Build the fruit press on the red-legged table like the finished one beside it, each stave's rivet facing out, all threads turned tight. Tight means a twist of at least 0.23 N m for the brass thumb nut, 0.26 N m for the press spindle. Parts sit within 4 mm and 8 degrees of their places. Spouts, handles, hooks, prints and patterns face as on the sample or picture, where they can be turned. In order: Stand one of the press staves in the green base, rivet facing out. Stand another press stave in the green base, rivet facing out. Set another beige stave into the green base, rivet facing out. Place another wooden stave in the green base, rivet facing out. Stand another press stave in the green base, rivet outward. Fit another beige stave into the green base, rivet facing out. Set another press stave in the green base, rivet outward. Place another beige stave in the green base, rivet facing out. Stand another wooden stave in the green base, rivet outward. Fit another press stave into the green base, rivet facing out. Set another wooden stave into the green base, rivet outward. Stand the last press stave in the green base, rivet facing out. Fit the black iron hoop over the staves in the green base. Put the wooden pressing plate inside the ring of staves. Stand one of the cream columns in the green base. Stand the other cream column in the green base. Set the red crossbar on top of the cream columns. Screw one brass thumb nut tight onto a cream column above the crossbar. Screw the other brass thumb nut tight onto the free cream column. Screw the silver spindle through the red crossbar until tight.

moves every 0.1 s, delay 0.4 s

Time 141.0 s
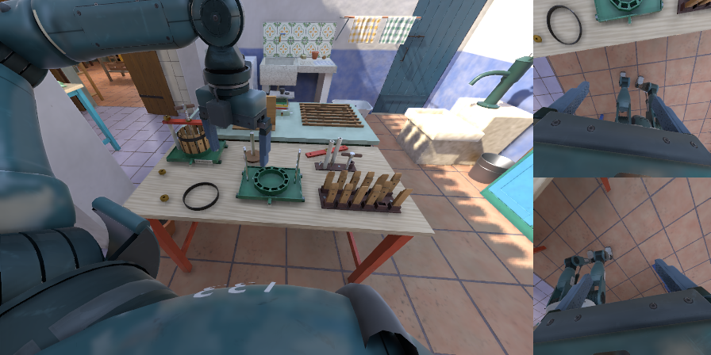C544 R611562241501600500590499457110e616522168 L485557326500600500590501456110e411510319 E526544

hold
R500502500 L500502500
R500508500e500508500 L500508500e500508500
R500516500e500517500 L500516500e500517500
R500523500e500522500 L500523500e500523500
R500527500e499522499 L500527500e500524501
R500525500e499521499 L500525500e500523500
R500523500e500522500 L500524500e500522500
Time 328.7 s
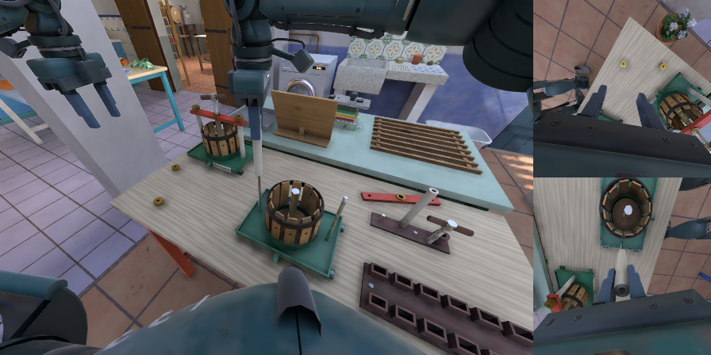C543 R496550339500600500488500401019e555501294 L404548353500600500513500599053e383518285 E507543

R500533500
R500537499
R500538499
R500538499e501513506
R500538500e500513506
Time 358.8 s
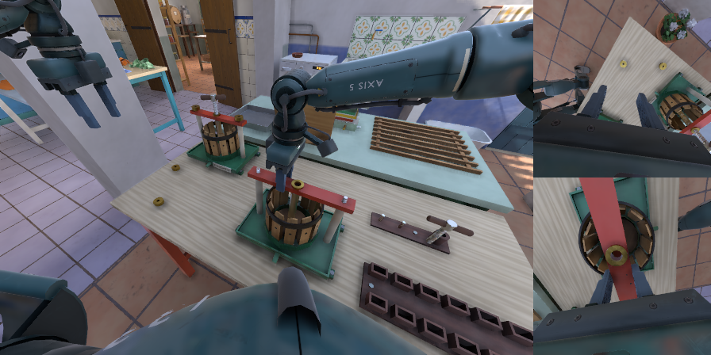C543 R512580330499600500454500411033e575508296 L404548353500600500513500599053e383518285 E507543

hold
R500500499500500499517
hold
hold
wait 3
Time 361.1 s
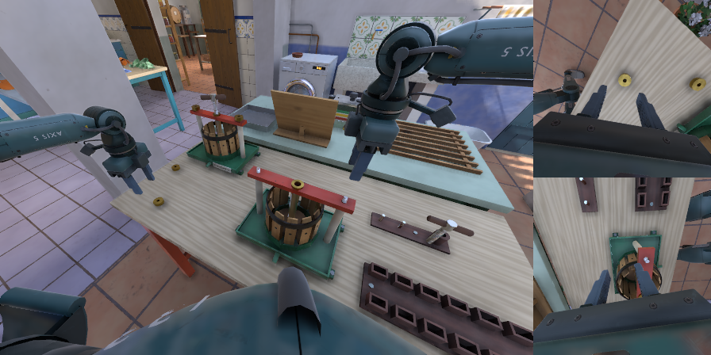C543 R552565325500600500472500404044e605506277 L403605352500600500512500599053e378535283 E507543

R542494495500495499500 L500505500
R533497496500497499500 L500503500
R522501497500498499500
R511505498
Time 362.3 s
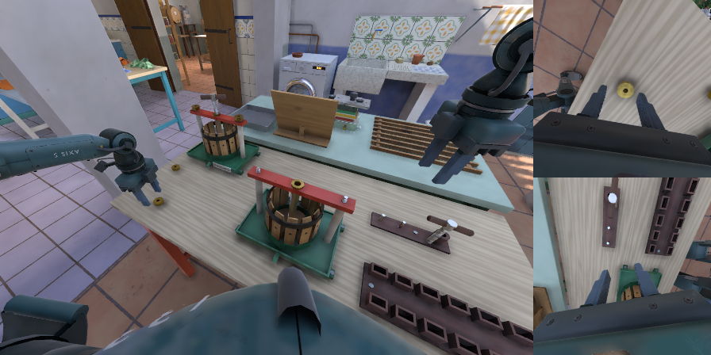C543 R587563320500600500488500401044e624515256 L403617352500600500512500599053e379538285 E507543

R500491501
hold
R499501500
R500505500
R500506500
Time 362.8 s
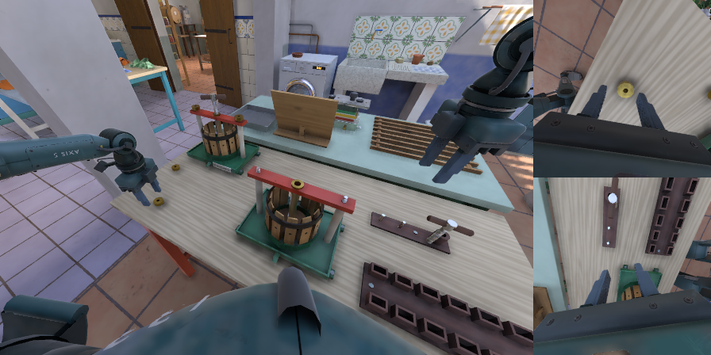C543 R587563320500600500488500401044e624515256 L403617352500600500512500599053e379538285 E507543

R500504500
R500502500 L500501500
R500501500 L501508503
L502516505
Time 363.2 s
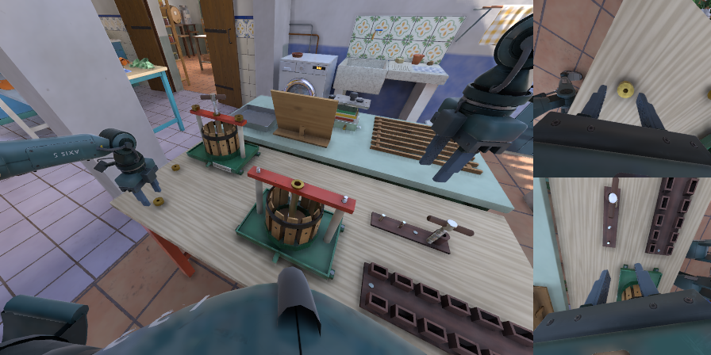C543 R587562320500600500488500401044e624515257 L403617352500600500512500599053e379538285 E507543

L502521505
L501521502
L500515501
L500508500500500500460
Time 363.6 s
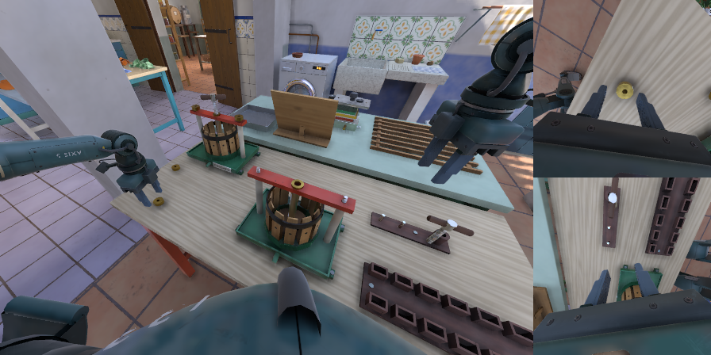C543 R587563320500600500488500401044e624516257 L403619353500600500512500599053e379539286 E507543

L500503500500500500460
L500501500500500500460
L500501499500500500462
hold
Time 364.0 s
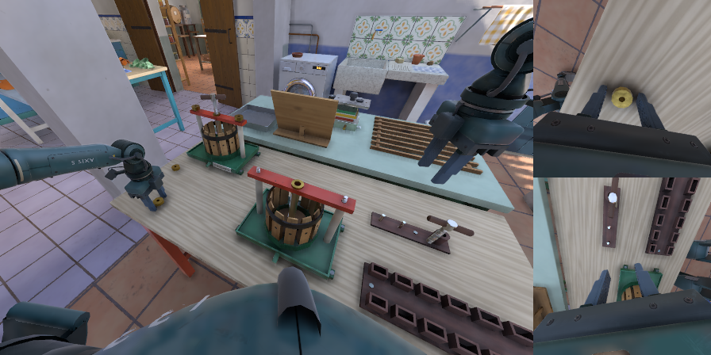C543 R587563320500600500488500401044e624516257 L404627354500600500512500599051e381541289 E507543

hold
L499499500
L499488500500499500500
L500473501500497500500
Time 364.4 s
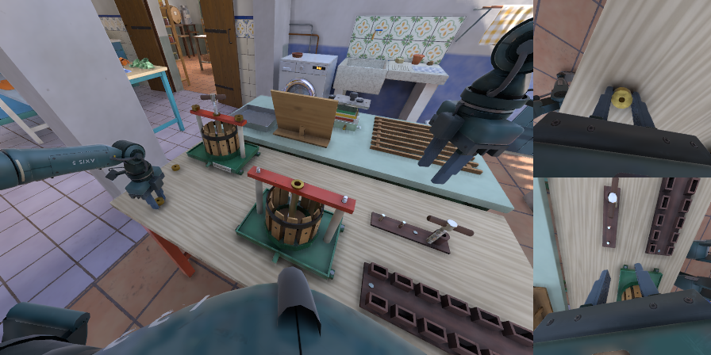C543 R587563320500600500488500401044e624516257 L404627354500600500512500599032e381542289 E507543

L502458500500491500500
L504450499500485500500e494484490
L510450496500481501500e495482490
L517455491500480501500
L527464485500479501500
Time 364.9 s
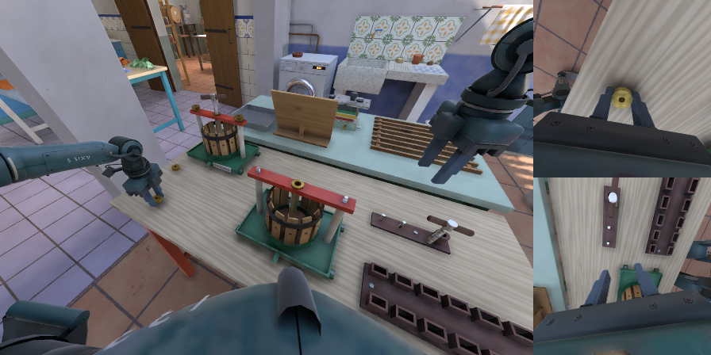C543 R587563320500600500488500401044e624516257 L404622354500600500510500599032e380540287 E507543

L536472480500478500500
L543481476500475500500
L547486475500473500500
L548488474500472500500e506489507
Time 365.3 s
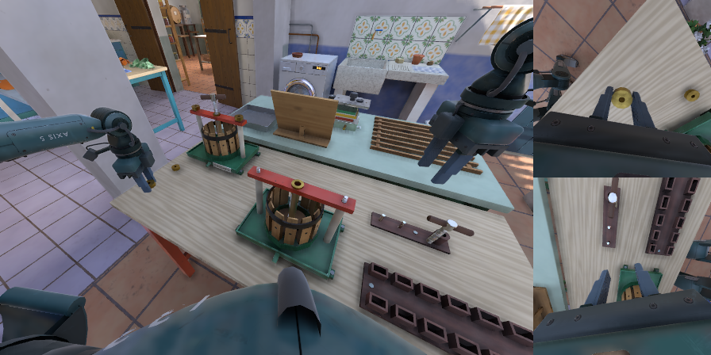C543 R587563320500600500488500401044e624516257 L408602352500600500485500599032e378534284 E507543

L548488474501470500500
L548489474501469500500
L548489473500469500500
L548489474500468500500
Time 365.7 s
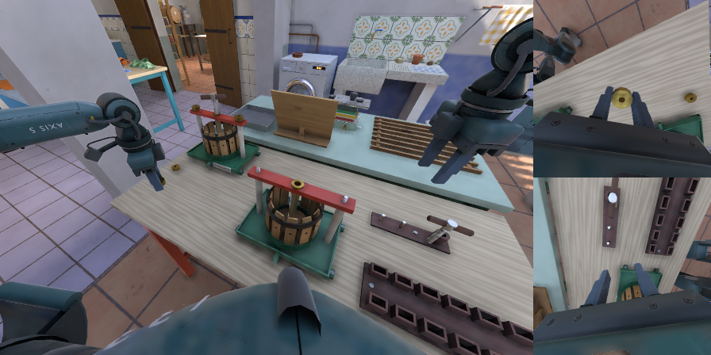C543 R587563320500600500488500401044e624516257 L425592342500600500452500588032e378531283 E507543

L549488474500468500500e522483521
L549488476501467500500e528480523
L550488478501467500500e533479524
L552489482500467499500e539479524
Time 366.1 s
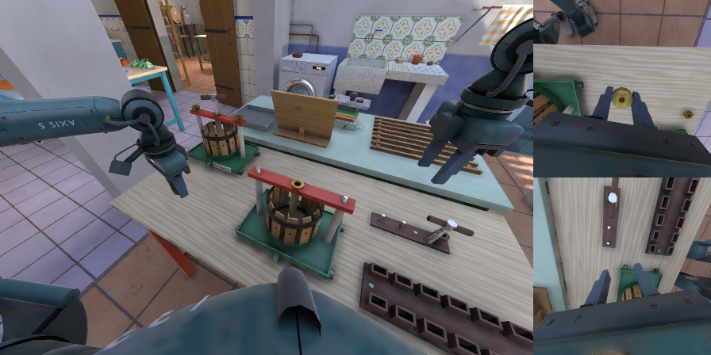C543 R587563320501600500488500401044e624516257 L445588330500600500419500559032e383526289 E507543

L553489486500468499500
L554488491501468500500
L555488494501468500500
L555489496500469499500
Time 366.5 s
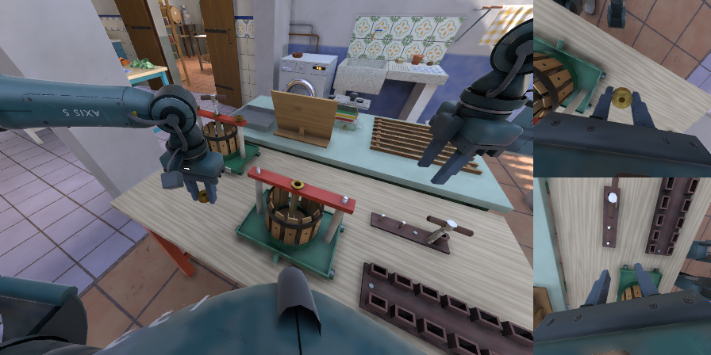C543 R587564320501600500488500401044e624516257 L466583320499600501401499516032e395519299 E507543

L555489497500470499500
L555489497501471500500e555484504
L555488497501472500500e555485500
L555488497501474499500e553489497
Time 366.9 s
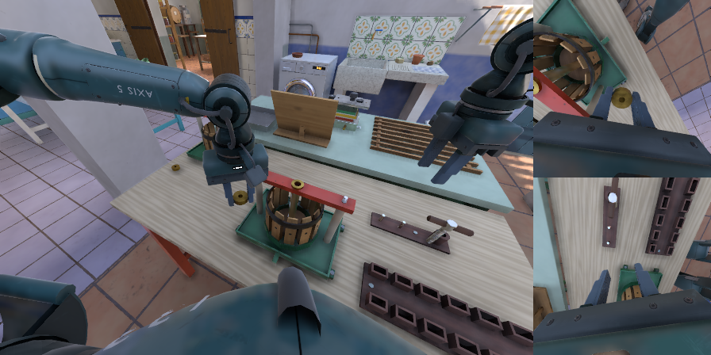C543 R587563320501600500488500401044e624516257 L489578315499600500405499469032e416510308 E507543

L555488497500475499500e553492494
L555489498500477500500
L554490498501478500500
L549493497501482499500
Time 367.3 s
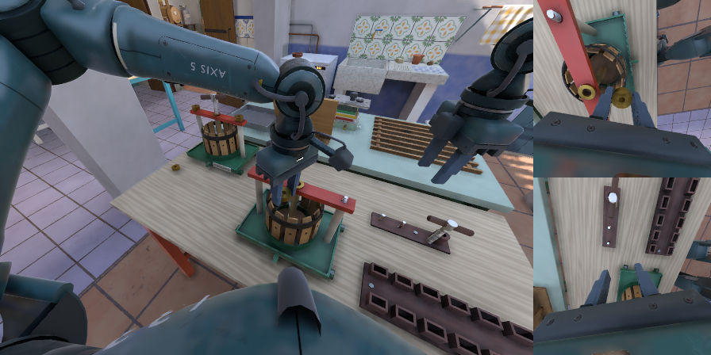C543 R587563320501600500488500401044e624516257 L512573313499600500426499433032e439504310 E507543

L541495498501486499500
L526501499500491499500
L512506500500496500500
L503507500500499500500
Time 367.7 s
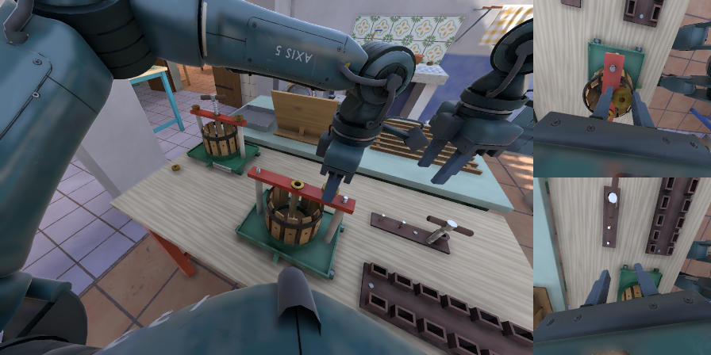C543 R587564320501600500488500401044e624516257 L536569312499600500453499411032e462502306 E507543

L501505500
L500504500
L500503500
L499502500
